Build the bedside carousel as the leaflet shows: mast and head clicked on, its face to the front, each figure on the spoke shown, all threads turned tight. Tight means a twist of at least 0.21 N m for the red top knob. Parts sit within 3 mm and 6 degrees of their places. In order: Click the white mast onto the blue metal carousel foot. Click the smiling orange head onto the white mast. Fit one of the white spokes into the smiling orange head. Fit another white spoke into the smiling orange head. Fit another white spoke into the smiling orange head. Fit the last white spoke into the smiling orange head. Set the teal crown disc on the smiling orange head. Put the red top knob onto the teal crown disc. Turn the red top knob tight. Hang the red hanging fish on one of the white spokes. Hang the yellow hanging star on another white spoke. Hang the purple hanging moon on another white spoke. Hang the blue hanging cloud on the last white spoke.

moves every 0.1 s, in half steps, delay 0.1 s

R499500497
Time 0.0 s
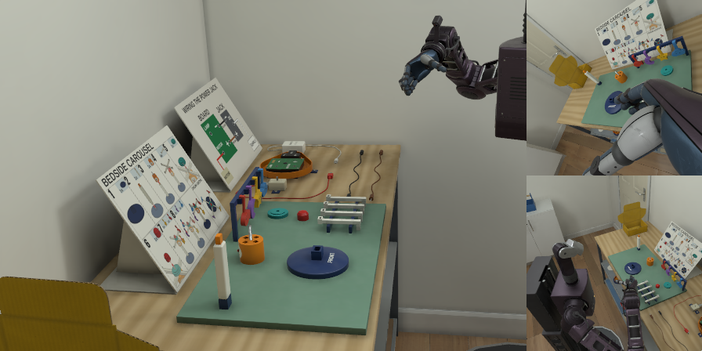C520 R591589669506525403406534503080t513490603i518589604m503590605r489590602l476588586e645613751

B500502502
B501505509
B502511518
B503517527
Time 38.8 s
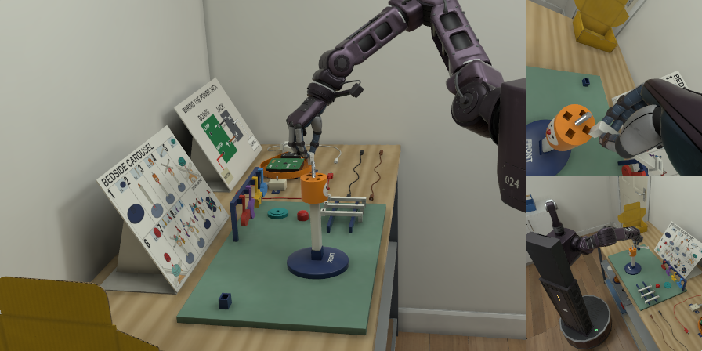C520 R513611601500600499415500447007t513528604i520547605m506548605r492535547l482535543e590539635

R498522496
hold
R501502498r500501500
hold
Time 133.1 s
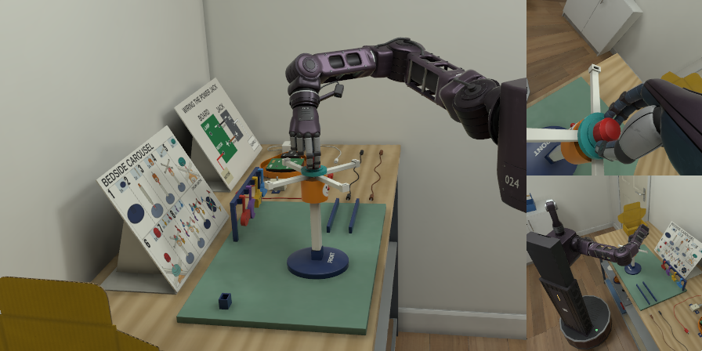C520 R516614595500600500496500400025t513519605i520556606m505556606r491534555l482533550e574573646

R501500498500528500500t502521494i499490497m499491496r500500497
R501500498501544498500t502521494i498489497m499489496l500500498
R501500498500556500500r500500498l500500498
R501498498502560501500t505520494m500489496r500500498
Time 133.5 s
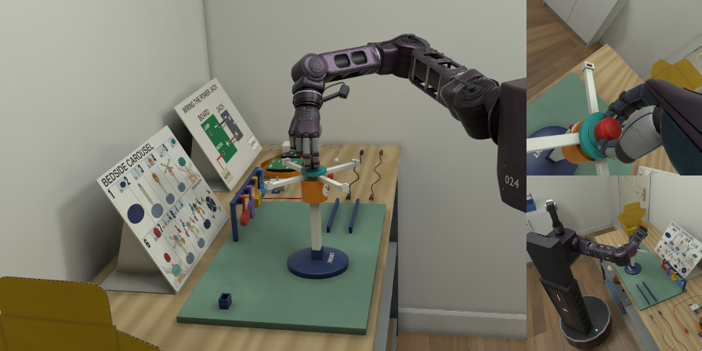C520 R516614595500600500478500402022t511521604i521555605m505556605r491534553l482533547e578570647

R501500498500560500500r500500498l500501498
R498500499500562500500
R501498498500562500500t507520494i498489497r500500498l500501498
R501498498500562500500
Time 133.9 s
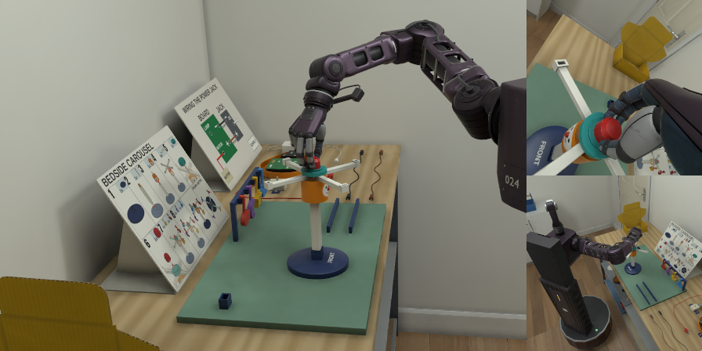C520 R516614595500600500439500421021t509522604i520555605m505555605r492534550l482534545e586562647

R501500498500562500500
R501500498502562501500t509520494i497488496r500501499l500501499
R502498497502562501500
R502500497500560500500t512520494r500501499
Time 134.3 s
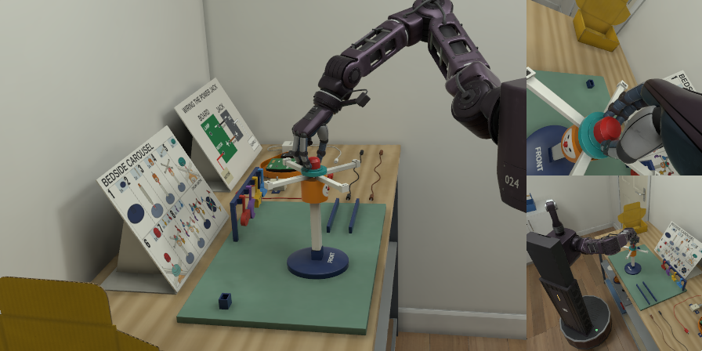C520 R516614596500600500411500455020t508523604i521555605m505555605r492534549l482535544e589547640

R502500497500560500500
R501498498500546500500
R501500498500478500500t515520494r500501499e506506506
R501500498
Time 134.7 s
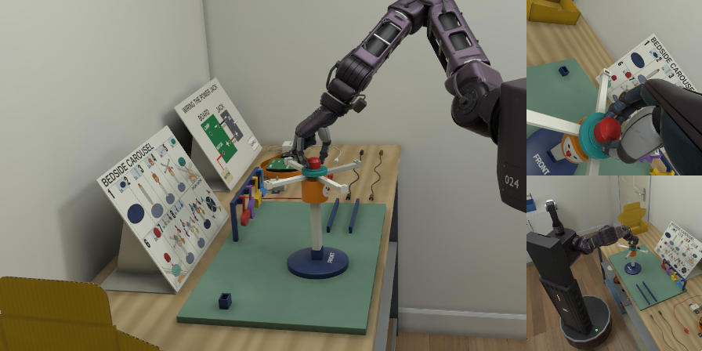C520 R516614595501600500400501491019t506523604i520554605m505555605r492535548l482535543e587539635

Rt515520493
hold
hold
R501500498500518500500
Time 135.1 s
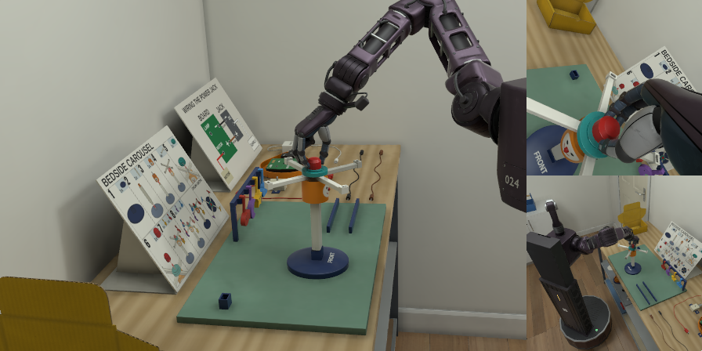C520 R517614595501600500403501474020t510522604i520555605m505554605r492536547l482536543e588540636

R501500498500530500500
R502500497502526501500
hold
R501500498500504500500
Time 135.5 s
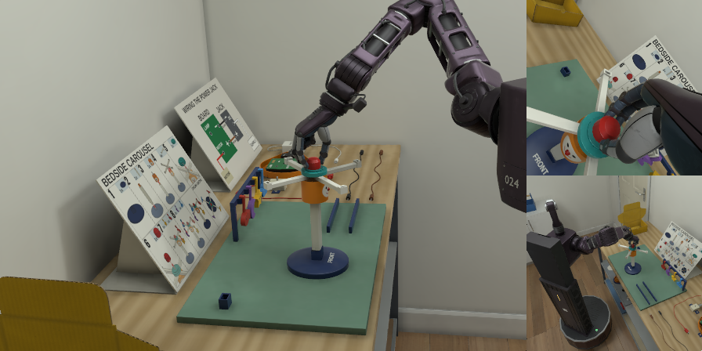C520 R516614596500600500401500487020t509523604i520555605m505554605r492536547l482536543e587540635

hold
hold
R501498496500486500500
R501500496500468500500
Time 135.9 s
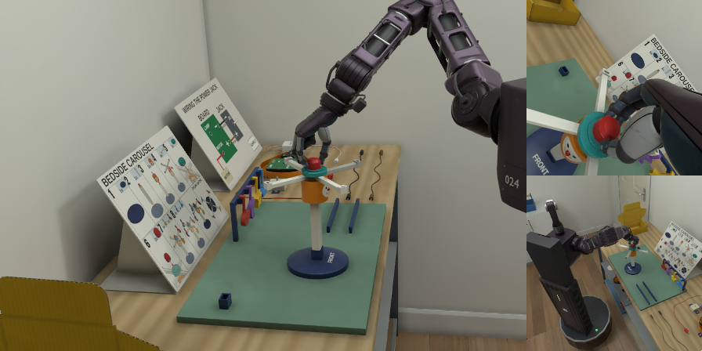C520 R516614596500600500401500488020t509523604i520555605m505554605r492536547l482536543e587540635

R502500497500450500500e509520516
R503500495500440500500e508560542
R503500492500442500500t511520493i498485495
R503498492500452500500
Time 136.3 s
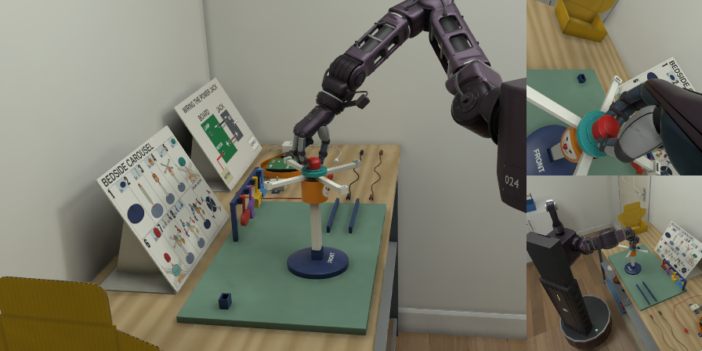C520 R516614596500600500409500457020t514522604i520557606m505553604r492536547l482536543e589545639

R504496491500472500500t505520493m500494497
R504494491
Rt501520493m500497498
hold
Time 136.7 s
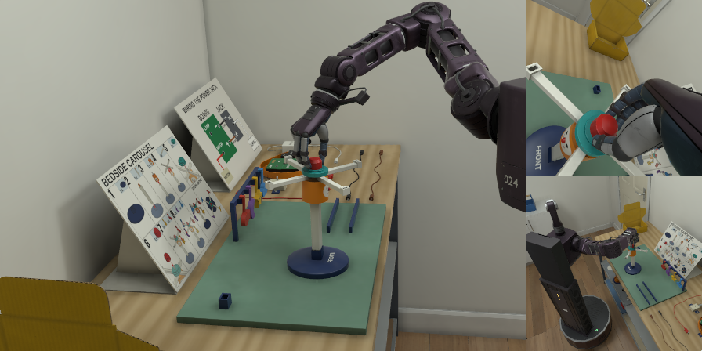C520 R516614596500600500421500439019t519522604i520556606m504551604r492536547l482536543e589553643

Rt500520494m500497499
hold
Rt499520494
hold
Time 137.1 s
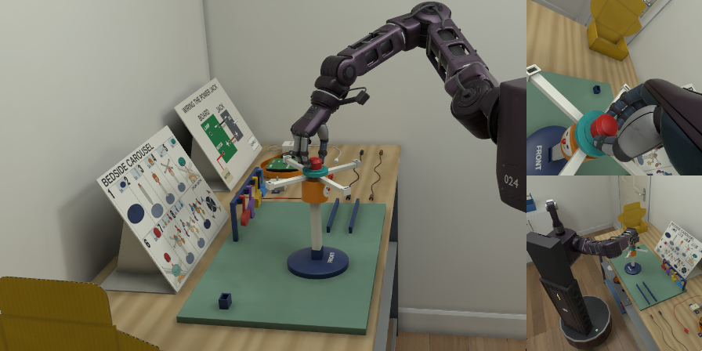C520 R516614595500600500421500439019t517522604i519556606m504551604r492536547l482536543e589553643

hold
R502498494500504500500
R502502494500506500500t499515496i499489497m501497499
Rt500505499i500496499m500499500
R504502493t501499500i500501500m500501500
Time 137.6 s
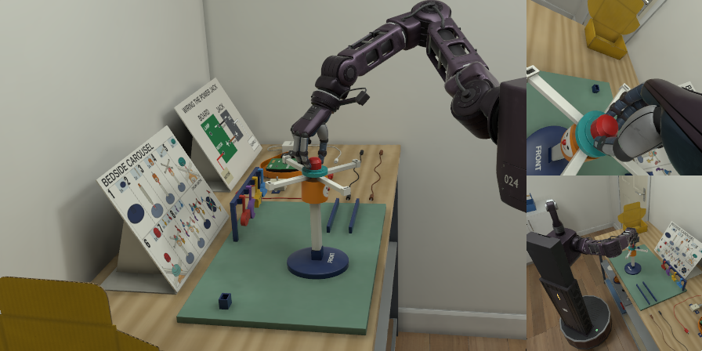C520 R516614595500600500419500441020t516521605i519556606m504551604r492536547l482536543e589552643

Rt501497500i500503500m500503500
Rt501495500i500505500m500505500
Rt498489499i500511499m500515500r500500503l500499503
R499500497t497492500i500508500m501516500r500499503
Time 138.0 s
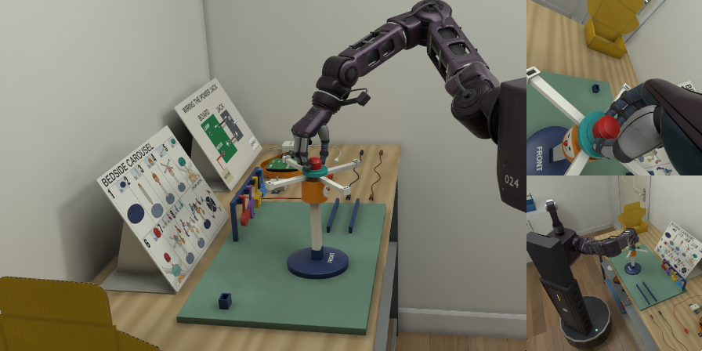C520 R517614595500600500419500441027t517518605i520560606m504555604r492536547l482536543e589552643

Rt497496500i500504500m501511500r500500504l500499503
Rt498500500m501502500r500499504
Rr500500503l501498503
Rt499501500m500498501
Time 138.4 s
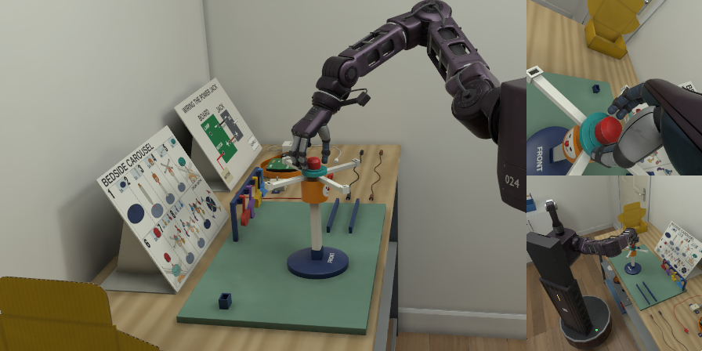C520 R517614595500600500419500441045t514511604i520567605m505569605r492535552l481534546e589552643

Rr500500502l501499502
Rl500500501
Rl500500501
Rr500499501
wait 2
R501484498502502501500
R501466498
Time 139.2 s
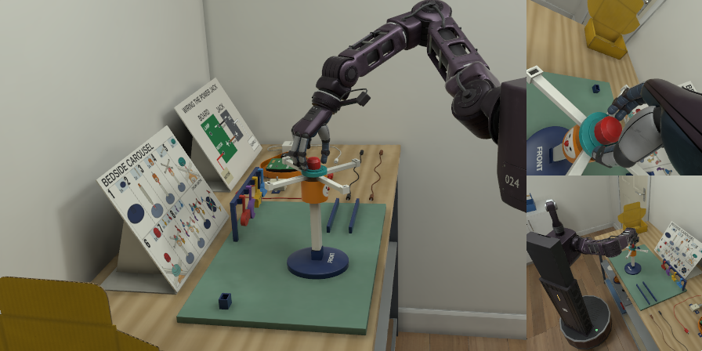C520 R517614595500600500419500441043t513512604i520567605m505567606r492534555l482532550e589552643

R502452497
R499448497
R499450497
R499458497
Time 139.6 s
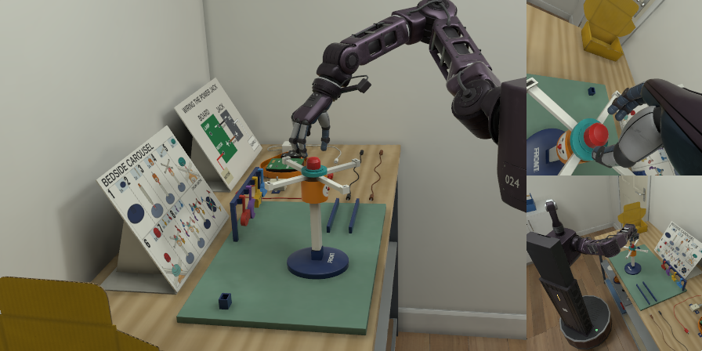C520 R517606595500600501419500442043t513512604i520567605m505567606r492534555l482532550e591551643

R499476497
R499492497
hold
hold
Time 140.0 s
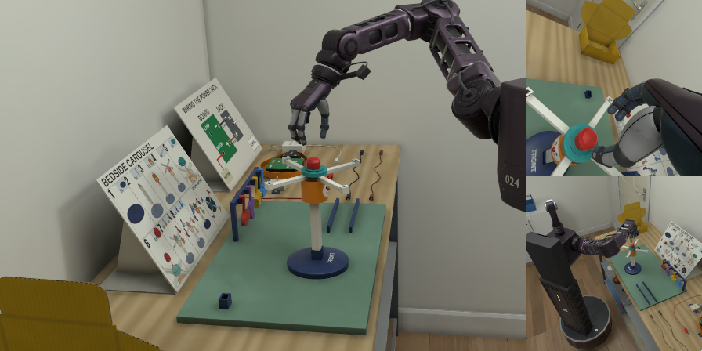C520 R517600595500600500419500442043t513512604i520567605m505567606r492534555l482532550e592550643

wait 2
Rt500497501i500503501m500496498
Rt500491501i498510501m499482490
Rt500484500i495517499m499472474
Rt500482498i495517497m500476467
Rt500487498i496511498m501488473
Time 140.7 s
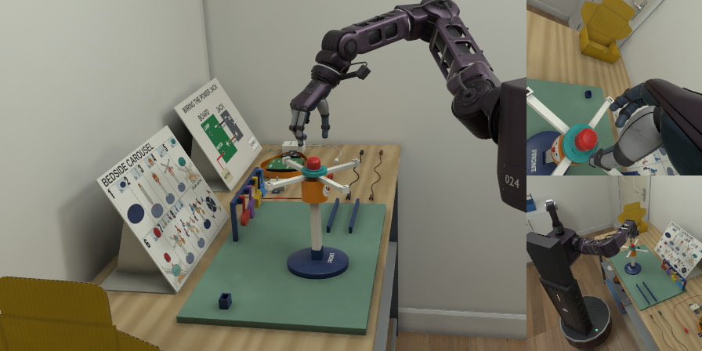C520 R517600595500600500419500442048t513503605i517578606m504548593r492534555l482532550e592550643

hold
Rm501498494
Ri499500500m500500496
R498500499500502500500t500504501i499495501m500501496
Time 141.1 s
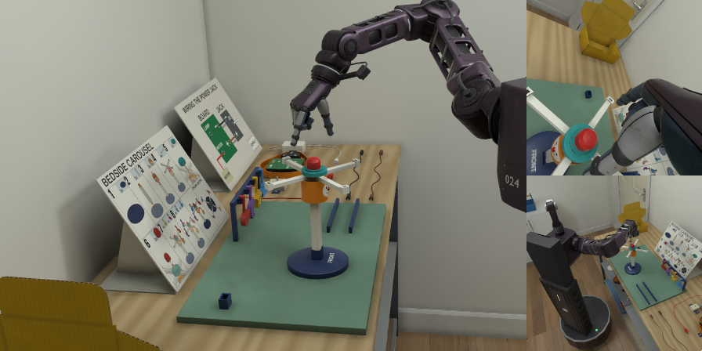C520 R517600595500600500419500442060t513490603i514589604m505536566r492534555l482532550e592550643

R481504511498512499500t500505502i499490503
R460508524497528498500t500506501i500492501
R437514530497548498500t500506500i500495500
R422518530497564498500t500510500i500493499e450448457
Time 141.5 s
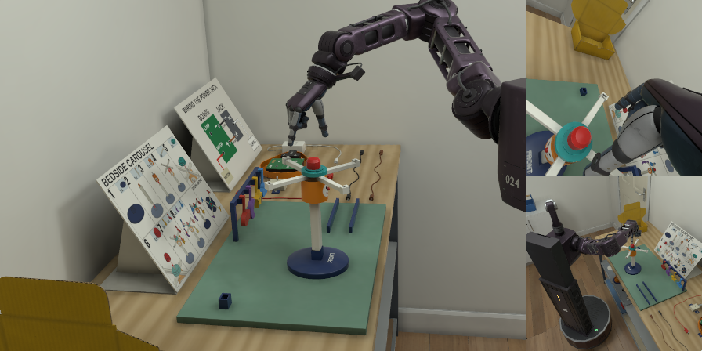C520 R513601598501600499414500450053t513494605i513581606m505537562r492534555l482532550e590549642

R417518526496574499500t500506500i500499499e439436440
R419518523494578501500t500501500i500501499r500500499e433438431
R426520525493580503500t500501499i500502499r499500500e431462441
R433522527493580503500t500509499i500492499r500500501e431482451
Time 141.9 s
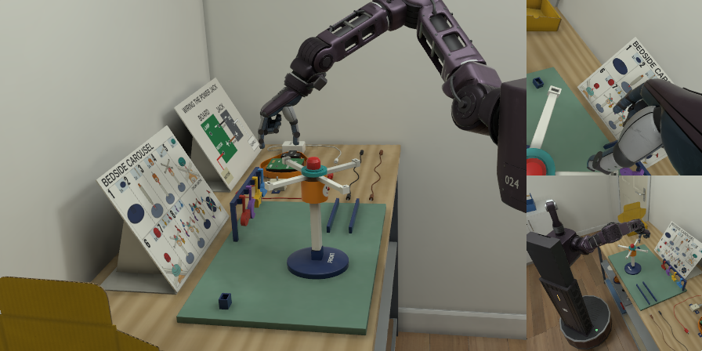C520 R497605604501600495400501497042t513502605i513576606m505537562r492534555l482532550e578538631

R441522535493582503500r500500501
R447524539494582506500t500511500i500489500
R457528543496582507500t500510500i500489500
R465532549497580508500t500503500i501495500r500500499
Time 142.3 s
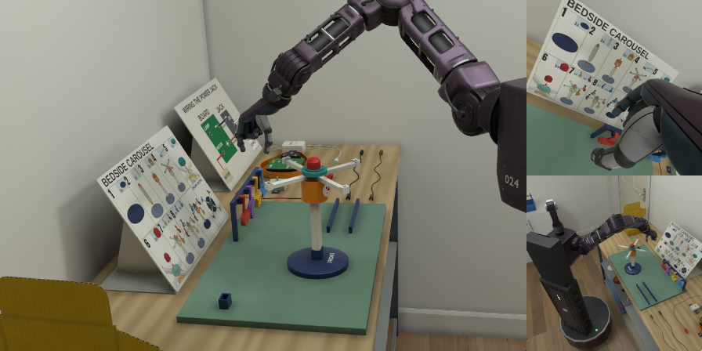C520 R484610612496599491415502552028t513511604i513567605m505537562r492534556l482532550e564536622

R475536555497580508500t500510498i501489498m500500498r500500498l500501498e442518461
R484540559497580508500t500503500i500498500m500500501r500500499l500501500
R495544562498582506500t500499500m500500501r500500501l500500501
R501552563498580506500t500506499i500494499m500499500r500501500l501500500
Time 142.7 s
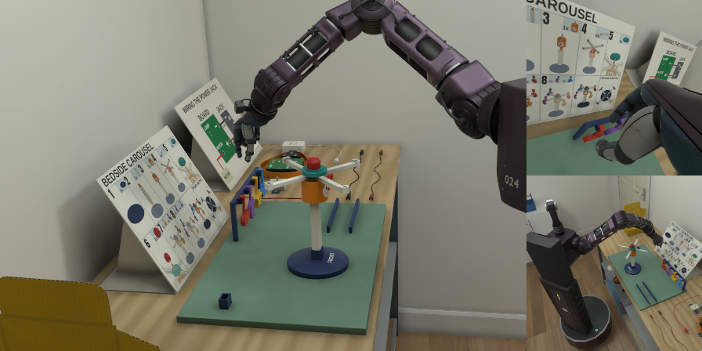C520 R478618623486599493457501590013t513521604i513557605m505537561r492534554l482533549e552539614

R505564561500576507500t500499500i499500500m499500500r500500501l500500501
R505574554503568507500t500507499i500494499m500500499r500500499l500500499
R502570533502546504500t500497501i500504501m500500501r500500501l500500501e456558483
R497556515501524503500
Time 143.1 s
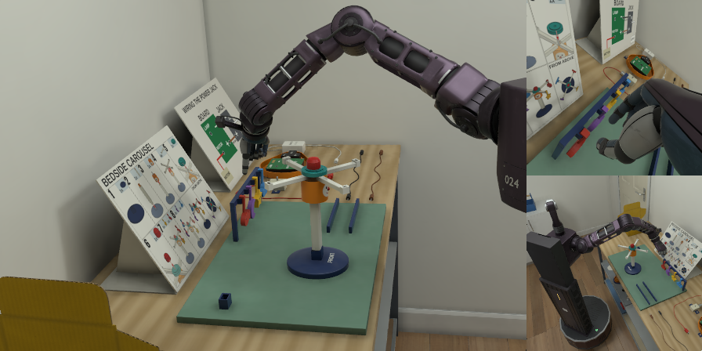C520 R478631636481598502510500599011t513522604i513556605m505536562r492534555l482533550e541551611

R498530503501510503500
hold
hold
hold
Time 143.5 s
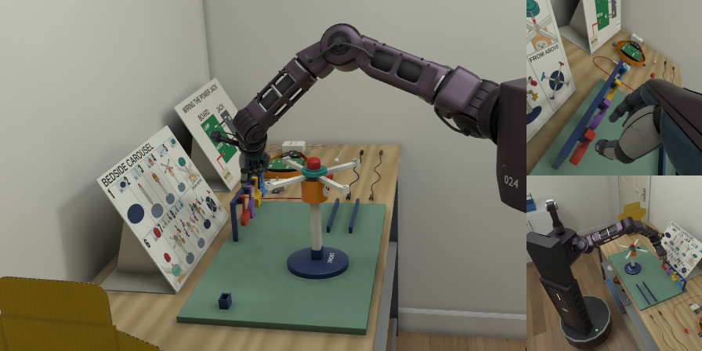C520 R477639638480598505522500597015t513520604i513559606m505536563r492534556l482533550e537557609

hold
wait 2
R501496498
hold
hold
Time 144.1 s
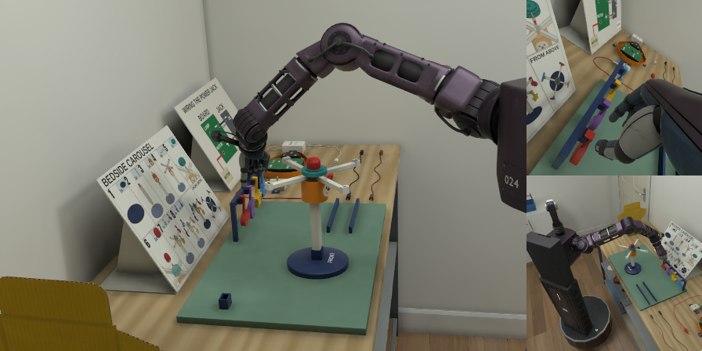C520 R477638638480598504522500598015t513519604i513559606m505536563r492534556l482533550e537557609

hold
R497520501
R493542500t500506500i500495500
R490548501
R493538500i500494500
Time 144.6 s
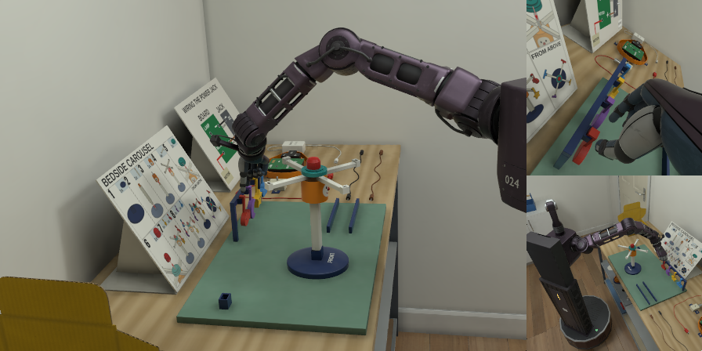C520 R476643639480598505522500598014t513521604i513558606m505536563r492534556l482533550e535560609

R497522501t500504500i500494500
Rt499504500i500494500
Rt500504500i500499500
Rt500505500i500500499
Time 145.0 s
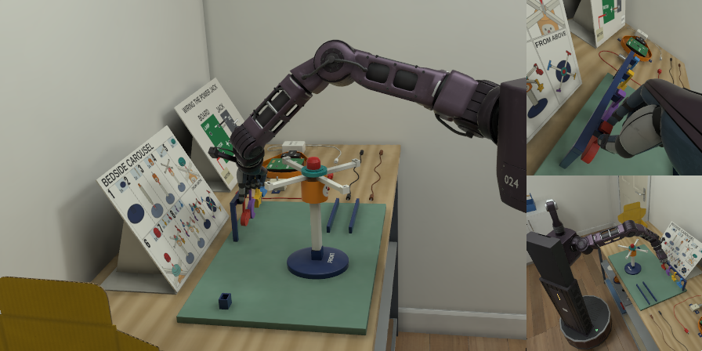C520 R475648639480598505522500598004t513527605i513552606m505536563r492534556l482533550e533565608

Rt500501500i501495499
Rt500503499i501491498m500500498r500500498l500500498
Rm500500497
Rt501505498r500500497l500500498
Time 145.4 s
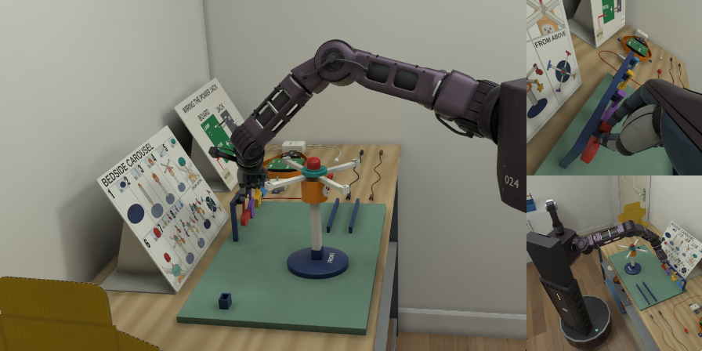C520 R475648639480598505522500598002t512528605i513550606m505536562r492534555l482533549e533565608

Rm500500497l500500498
Rt501506498i501493498r500500498
Ri501492498m500500498r500500498l501500498
R502488497500498500500t501507498i501490497m500500498r500500498
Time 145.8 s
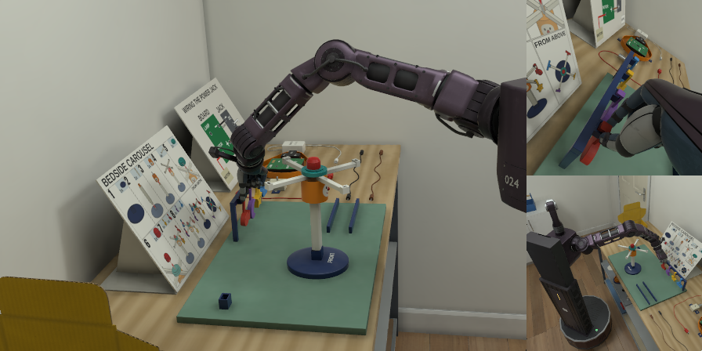C520 R475648639480598505522500598002t512529604i513550606m505536558r492534552l482533547e533565608

R502470497i502490497m500500497r500500498l500501498
R508454496500488500500t501507498r500501498
R518446491500472500500t500505499i501493498m500501498
R529442488501456498500t501504499i501494498m500501500e548430525
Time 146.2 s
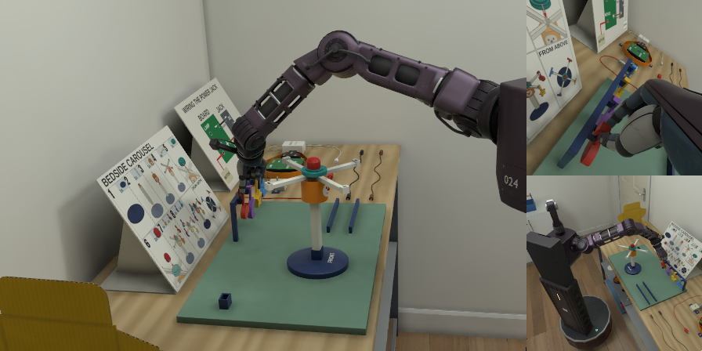C520 R475643639479598504518500598001t513529604i514549606m505537556r492534550l482534545e535560609

R535440487501442498500t501506499m500500501e560426529
R538440487502432501500t501507498i501493498e573428535
R538440487500424500500t501508498e582436539
R538442487500420500500t501509497i501492497m500500499e585446538
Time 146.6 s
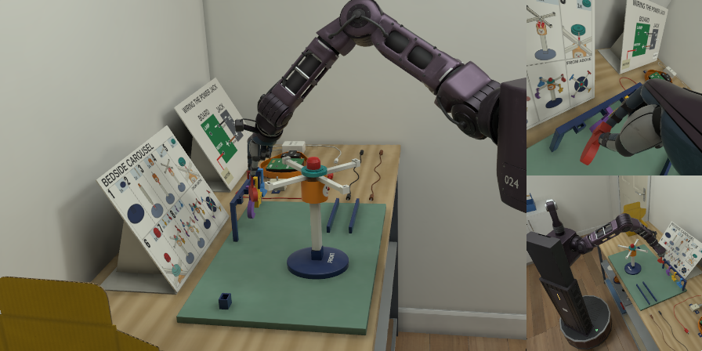C520 R482630635480598495472499596002t513528605i514549606m505537556r492535549l482534545e548545615

R535444487500418500500r500501499l500500499
R532448488500422500500t501508498m500500498e581474537
R527454489500430500500e566484530
R522458493502440501500e565506544
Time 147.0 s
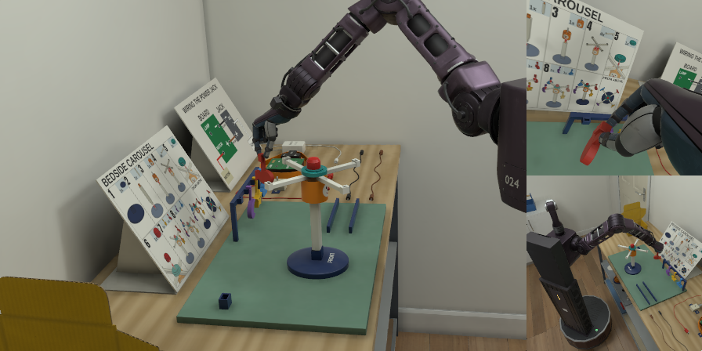C520 R489618633486598485425499566002t513528604i514549606m505537555r492536549l482534544e566536623

R521458495502440501500
R524460492501436498500t501506498i501494498
R527456489501430498500m500500501
R526450486500428500500t501508498i501493498
